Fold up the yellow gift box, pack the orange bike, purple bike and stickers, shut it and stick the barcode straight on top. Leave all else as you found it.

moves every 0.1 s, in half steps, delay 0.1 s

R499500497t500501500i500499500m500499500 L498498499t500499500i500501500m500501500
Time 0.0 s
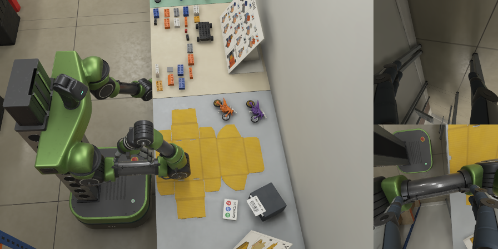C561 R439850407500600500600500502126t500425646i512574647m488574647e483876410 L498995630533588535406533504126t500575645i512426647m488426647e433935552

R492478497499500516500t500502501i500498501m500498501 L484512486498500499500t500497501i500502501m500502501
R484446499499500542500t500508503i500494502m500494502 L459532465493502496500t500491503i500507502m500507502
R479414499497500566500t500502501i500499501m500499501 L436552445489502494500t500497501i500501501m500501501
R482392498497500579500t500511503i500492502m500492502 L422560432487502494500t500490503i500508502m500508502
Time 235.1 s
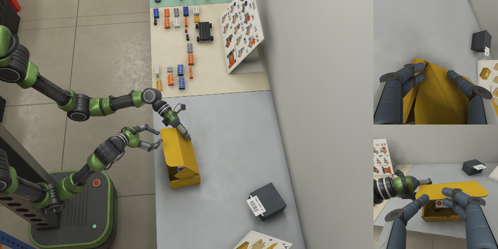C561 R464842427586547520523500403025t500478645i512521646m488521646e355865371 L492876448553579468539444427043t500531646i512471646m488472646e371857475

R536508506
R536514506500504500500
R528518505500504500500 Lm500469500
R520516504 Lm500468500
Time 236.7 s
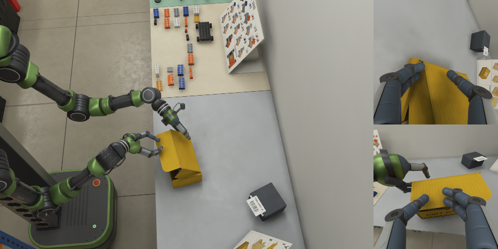C561 R462857427587547517520500402026t500478645i512521646m488522647e345866367 L491874447553579468538444427049t500531645i512471646m488459648e371858475

L465510486m500488499
L473518487m500492500
L485524489m500496500
L490528492m500498500
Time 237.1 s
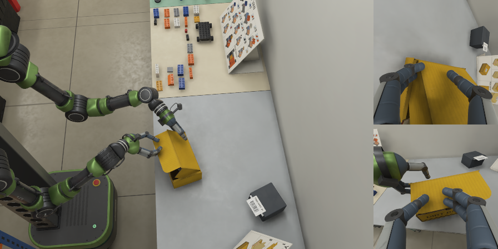C561 R462858427587547517520500402026t500478645i512521646m488522646e345866367 L487873446552578467536444425049t500531645i512472646m488457648e368859475

L496528494i500497501m500499501
L496532492m500501501
Rm500499501 Li500493502m500501501
L496528492i500491502m500501501
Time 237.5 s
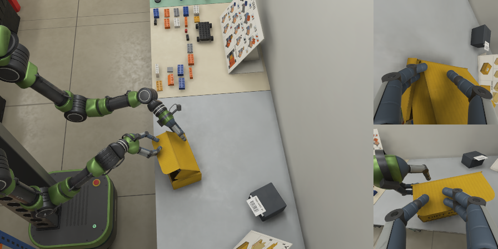C561 R461858427587547517520500402026t500478645i512521646m488522646e345866367 L487875446552579467536445425044t500531645i512477645m488463647e368859475

Li500489503m500501502
Rm500499500 Li500487503m500501502
Li500485504m500502502
Li500483504m500502502
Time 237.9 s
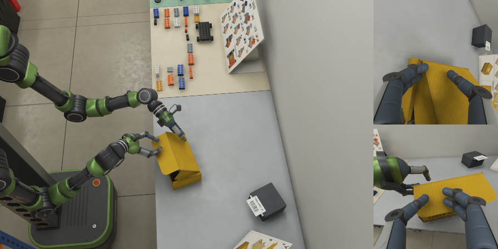C561 R461858427587547517520500402026t500478645i512521646m488521647e345866367 L487875446552579467536445425042t500531645i512478645m488466647e368859475

Li500481504m500503502
Li500480504m500503501
Li500479504m500504501
R505502497 Li500477503m500504500
